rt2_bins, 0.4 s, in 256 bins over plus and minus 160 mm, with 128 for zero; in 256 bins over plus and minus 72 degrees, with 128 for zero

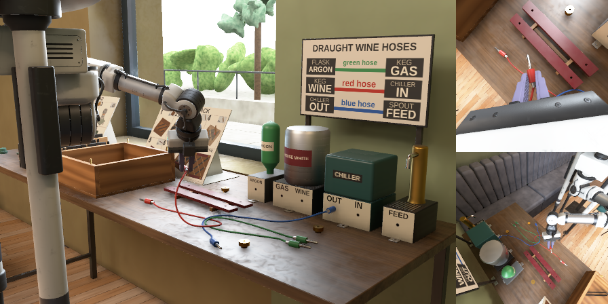R 669 135 142, 27 42 -87, 83 -56 -1, 15. Base. Camera -224 -923 454, 70 69 -19, 70 -71 0

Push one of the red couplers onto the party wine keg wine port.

0 162 47 125 128 128 86 255 128 128 128
